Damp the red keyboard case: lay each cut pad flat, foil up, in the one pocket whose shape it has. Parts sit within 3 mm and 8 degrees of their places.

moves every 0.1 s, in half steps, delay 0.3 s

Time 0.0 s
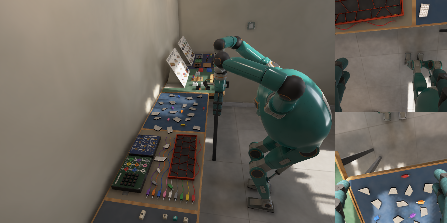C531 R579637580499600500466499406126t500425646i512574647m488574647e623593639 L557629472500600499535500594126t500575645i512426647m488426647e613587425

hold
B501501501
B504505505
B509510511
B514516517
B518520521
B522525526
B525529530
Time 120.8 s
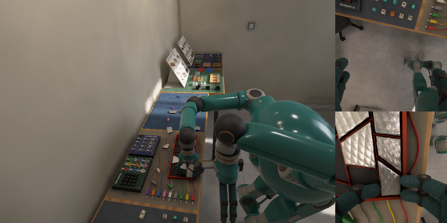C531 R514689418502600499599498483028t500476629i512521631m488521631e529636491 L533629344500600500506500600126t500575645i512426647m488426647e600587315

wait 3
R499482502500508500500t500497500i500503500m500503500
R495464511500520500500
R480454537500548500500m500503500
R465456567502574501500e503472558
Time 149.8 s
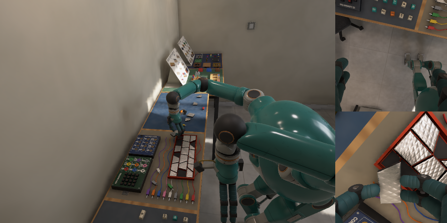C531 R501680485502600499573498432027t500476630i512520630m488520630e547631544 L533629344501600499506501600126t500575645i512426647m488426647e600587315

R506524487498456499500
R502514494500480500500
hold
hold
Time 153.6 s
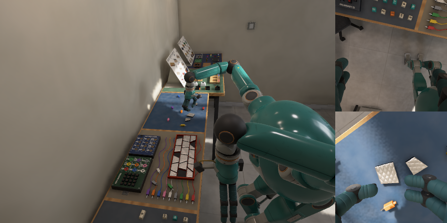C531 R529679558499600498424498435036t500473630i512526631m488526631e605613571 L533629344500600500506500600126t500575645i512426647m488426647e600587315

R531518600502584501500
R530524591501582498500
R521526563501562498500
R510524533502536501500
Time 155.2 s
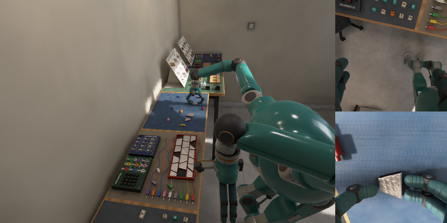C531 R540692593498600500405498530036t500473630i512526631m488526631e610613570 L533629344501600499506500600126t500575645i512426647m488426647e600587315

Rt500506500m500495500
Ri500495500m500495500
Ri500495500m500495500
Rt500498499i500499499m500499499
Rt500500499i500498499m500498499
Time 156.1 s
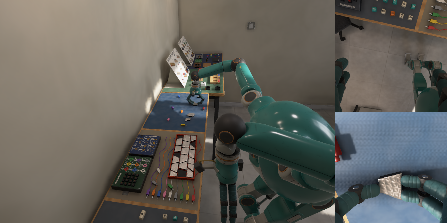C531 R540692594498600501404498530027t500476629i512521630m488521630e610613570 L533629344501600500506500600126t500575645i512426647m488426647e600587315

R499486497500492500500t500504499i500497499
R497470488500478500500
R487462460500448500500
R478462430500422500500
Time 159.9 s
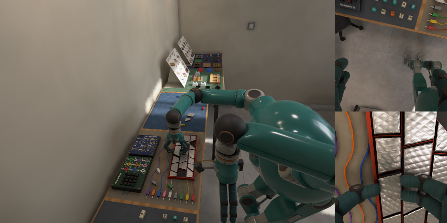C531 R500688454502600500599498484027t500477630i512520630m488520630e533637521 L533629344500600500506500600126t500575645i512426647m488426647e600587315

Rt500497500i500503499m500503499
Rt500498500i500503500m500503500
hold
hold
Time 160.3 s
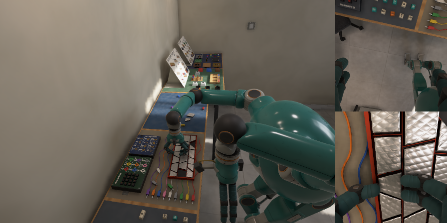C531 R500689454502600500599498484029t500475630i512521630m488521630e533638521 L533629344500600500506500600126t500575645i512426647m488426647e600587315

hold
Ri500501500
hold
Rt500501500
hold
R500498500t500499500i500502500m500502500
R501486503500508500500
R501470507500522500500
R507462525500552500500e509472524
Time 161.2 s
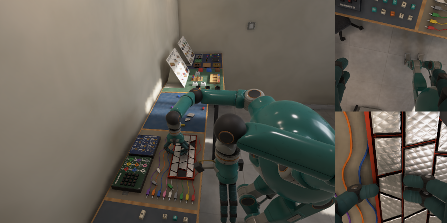C531 R500689454502600500599498484033t500474630i512525630m488524630e533638521 L533629344501600500506500600126t500575645i512426647m488426647e600587315

R513464547500578500500
R517470566502590501500
R520478576501592498500
R521486583501592498500
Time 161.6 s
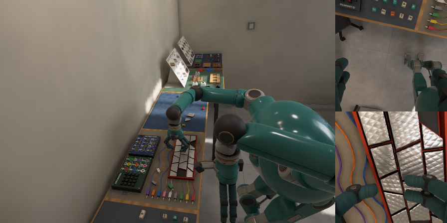C531 R501682459501600499587498451036t500473630i512526631m488526630e535633526 L533629344501600500506500600126t500575645i512426647m488426647e600587315

R521490587500590500500e551482574
R523494593502588501500e559480575
R525494593500588500500e563482571
R524498595501586498500e566486565
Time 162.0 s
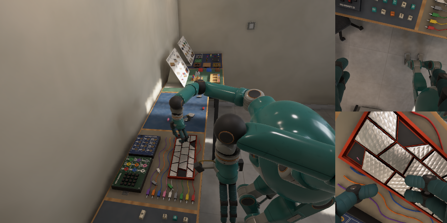C531 R505678477500600498537498407036t500473630i512526631m488526630e545630541 L533629344501600500506500600126t500575645i512426647m488426647e600587315

R524500597501586498500e570486560
R524502595502586501500e574484556
R524504595502586501500e576482550
R524506595501584498500
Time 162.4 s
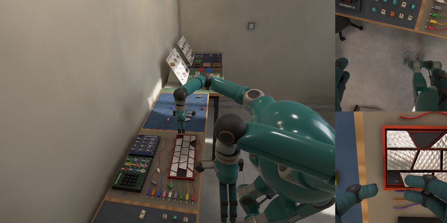C531 R511678498499600498473498404036t500473630i512526631m488526630e559627556 L533629344500600500506500600126t500575645i512426647m488426647e600587315

R524506595500586500500
R525512593502586501500
R524514591502588501500
R521518583500588500500
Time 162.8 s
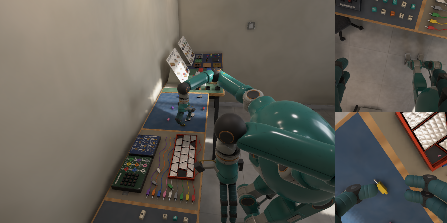C531 R516679518498600499421498439036t500473630i512526631m488526630e576623565 L533629344500600500506500600126t500575645i512426647m488426647e600587315

R518522575500586500500
R513526551502564501500
R508524527502538501500
R502516510501516498500
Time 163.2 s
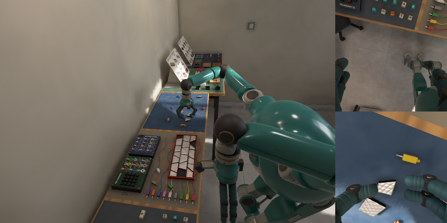C531 R520683536498600500400498499036t500473630i512526631m488526630e589620570 L533629344500600500506500600126t500575645i512426647m488426647e600587315

hold
R500500500500500500500
hold
R501502498
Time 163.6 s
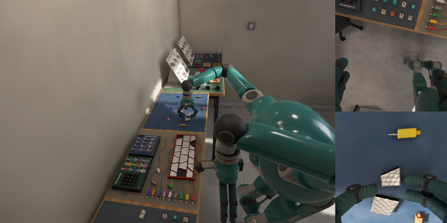C531 R521686540498600500401498517036t500473630i512526631m488526630e590620570 L533629344501600500506500600126t500575645i512426647m488426647e600587315

R501512498
R500524500
R500528500
R498524499
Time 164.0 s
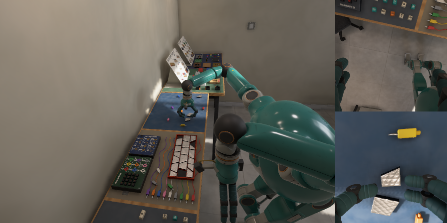C531 R521687540498600500401498517036t500473630i512526631m488526630e590620570 L533629344500600500506500600126t500575645i512426647m488426647e600587315

R500514500
hold
R500500500
Rt500505500i500496500m500496500
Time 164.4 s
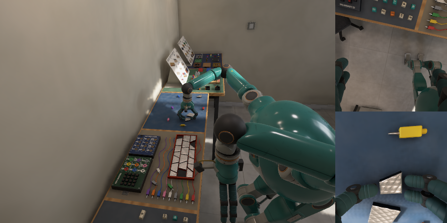C531 R521692540498600500401498517036t500473630i512526631m488526630e590622570 L533629344501600499506500600126t500575645i512426647m488426647e600587315

Rt500506500i500490500m500495500
Ri500493500
Ri500495500m500495500
Rt500498499i500500499m500495500
Rt500499499i500498499m500499500
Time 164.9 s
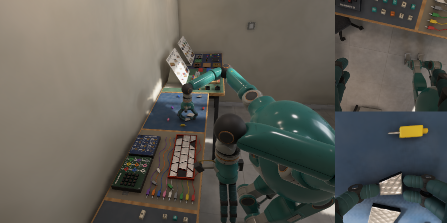C531 R521692540498600500401498517028t500477630i512522631m488522630e590622570 L533629344500600500506500600126t500575645i512426647m488426647e600587315

Rt500502498i500497499m500499499
Ri500497499
Rt500504499i500496499m500498499
hold
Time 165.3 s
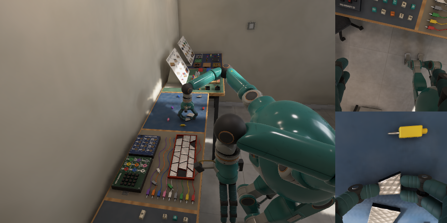C531 R521692540498600500401498517027t500476629i512520630m488520630e590622570 L533629344501600500506500600126t500575645i512426647m488426647e600587315

hold
R499484497
R496466489
R485450459
R473446425e448502484
R466458401
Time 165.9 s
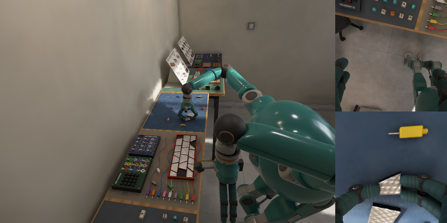C531 R521690540498600500401498517027t500476630i512520631m488520630e589621570 L533629344501600500506500600126t500575645i512426647m488426647e600587315

R464476391
R463492388
R461502388
R463512388
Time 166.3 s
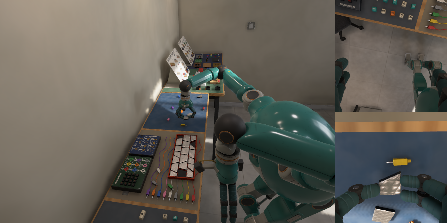C531 R516680523498600501401498516027t500476630i512520631m488520630e575623565 L533629344501600499506501600126t500575645i512426647m488426647e600587315

R466522396499502502500e419520439
R477528427e447512456
R488528462
R497518488
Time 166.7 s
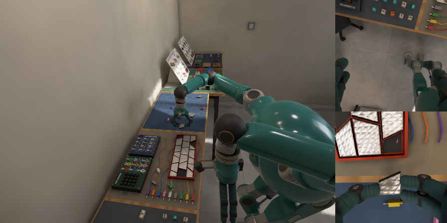C531 R508681499498600501401498517027t500476630i512520631m488520630e556628553 L533629344501600499506501600126t500575645i512426647m488426647e600587315

hold
hold
hold
R500506500
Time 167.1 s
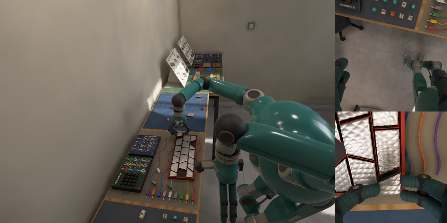C531 R505686491498600501402498518027t500476630i512520631m488520630e552630550 L533629344500600499506501600126t500575645i512426647m488426647e600587315

R500512500
R500516500
R500514500t500503499i500497499
R500508500t500501500i500499500m500499500
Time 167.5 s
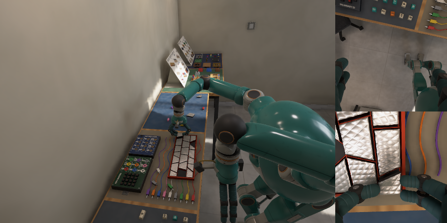C531 R505687491498600500402498517027t500476630i512520631m488520630e552630550 L533629344500600500506500600126t500575645i512426647m488426647e600587315

Rt500499500i500501500m500501500
Rt500498500i500502500m500503500
Rt500497500i500503500
Rt500498500i500504500m500503500
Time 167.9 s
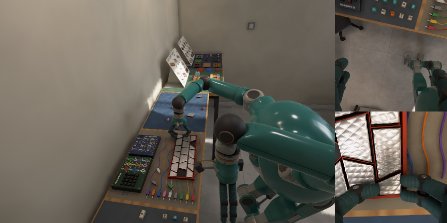C531 R505689491498600500402498517027t500476630i512520631m488520630e552631550 L533629344500600500506500600126t500575645i512426647m488426647e600587315

Rt500500499m500502500
Rt500501500
Rt500501500m500501500
hold
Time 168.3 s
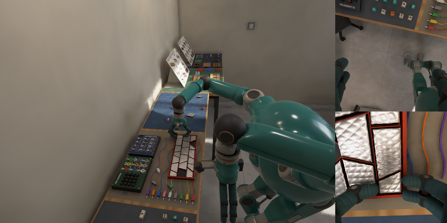C531 R505689491498600500402498517033t500474630i512524631m488523630e552631550 L533629344501600500506500600126t500575645i512426647m488426647e600587315

hold
R501484503500494500500t500495500i500505500m500505500
R503466512500486500500
R516454544500464500500
R529454580500442500500
R538466605501436498500
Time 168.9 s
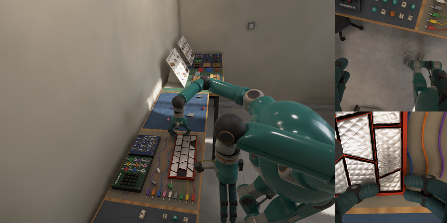C531 R505685492498600500401498513039t500471630i512527631m488527631e553630551 L533629344501600500506500600126t500575645i512426647m488426647e600587315

R541480613501438498500
R543492614500440500500
R544500617498442499500
R544506617499442497500
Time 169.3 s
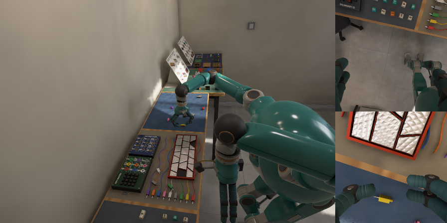C531 R513678512498600500405498470042t500469630i512529631m488529631e570625563 L533629344500600500506500600126t500575645i512426647m488426647e600587315

R542510616501442498500
R541520613501440498500
R539528606501440498500
R528532573500456500500
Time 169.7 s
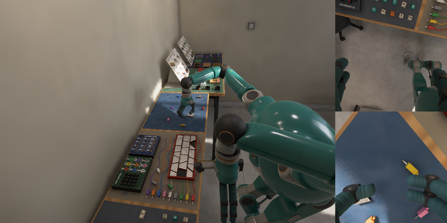C531 R522679537498600498426497433042t500469630i512529631m488529631e591620570 L533629344500600500506500600126t500575645i512426647m488426647e600587315

R515530537500474500500
R503520512500488500500
hold
hold
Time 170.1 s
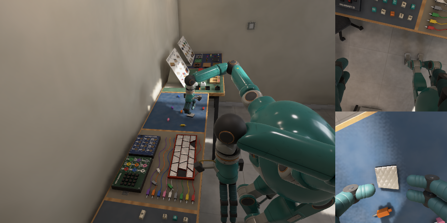C531 R528685554499600498451497413042t500469630i512529631m488529631e601616571 L533629344500600500506500600126t500575645i512426647m488426647e600587315

hold
R500512500
R498524499
R498528499500498500500
R500524500
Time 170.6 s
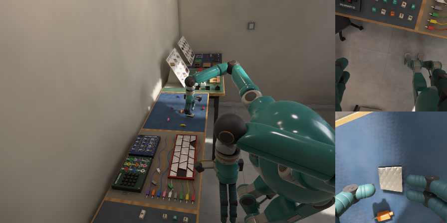C531 R528687554499600498453498412042t500469630i512529631m488529631e601616571 L533629344500600500506500600126t500575645i512426647m488426647e600587315

R502514501
hold
R500500500
Rt500506500i500495500m500496500
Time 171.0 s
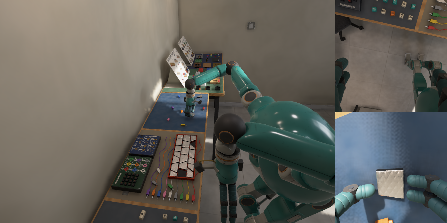C531 R528692554499600498453498412042t500469630i512529631m488529631e600617571 L533629344501600499506500600126t500575645i512426647m488426647e600587315

Rt500507500m500495500
Ri500495500m500495500
Ri500495500m500495500
Rt500499499i500499499m500499499
Rt500501498i500498499m500498499
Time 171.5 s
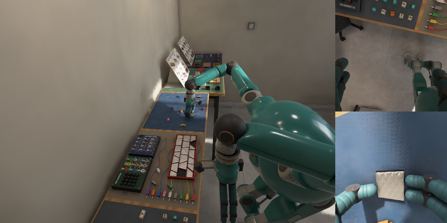C531 R528692554499600498453498412034t500474630i512526631m488526631e600617571 L533629344500600500506500600126t500575645i512426647m488426647e600587315

hold
Rt500503499i500497499m500498500
hold
hold
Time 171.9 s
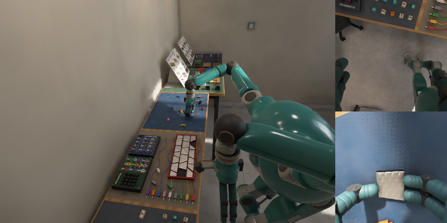C531 R528692554499600498453498412033t500474629i512524630m488524630e600617571 L533629344501600500506500600126t500575645i512426647m488426647e600587315

R498484495502506501500i500497499m500497499
R495466481502514501500t500503499
R488456441500526500500
R481458396500538500500
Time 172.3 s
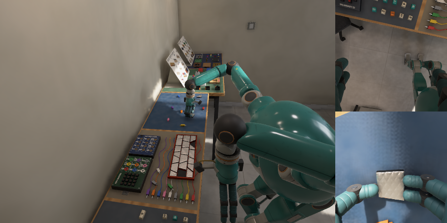C531 R528691554499600498452498412033t500474629i512524630m488524631e600617571 L533629344501600499506500600126t500575645i512426647m488426647e600587315

R476468374500542500500e432516491
R475480370500540500500
R474486367500536500500
R477492366500534500500
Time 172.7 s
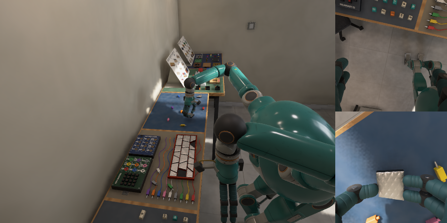C531 R524683535498600499432498427032t500474630i512524630m488524630e592619570 L533629344501600499506501600126t500575645i512426647m488426647e600587315

R474492367500532500500
R475494365498532499500
R475496365497532501500e395516429
R476498368499532502500e401510416
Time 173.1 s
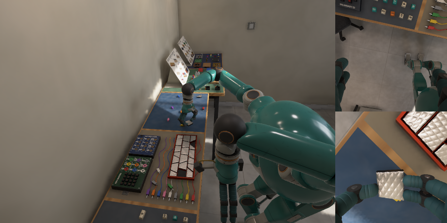C531 R519680506498600500416499446032t500474630i512524630m488524630e569625563 L533629344501600499506501600126t500575645i512426647m488426647e600587315

R476500368500530500500e409508409
R475502365500530500500e415508398
R475504365499530502500e425504390
R477506366499532502500e437502384
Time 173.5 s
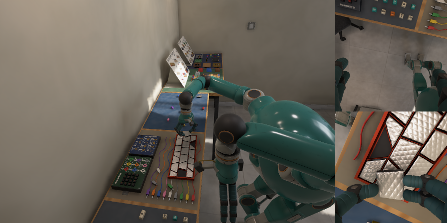C531 R514679477499600500406499466032t500474630i512524630m488524630e548628545 L533629344501600499506501600126t500575645i512426647m488426647e600586315

R477504366497532501500
R477508366497532501500
R476516368500534500500
R477518375499536502500
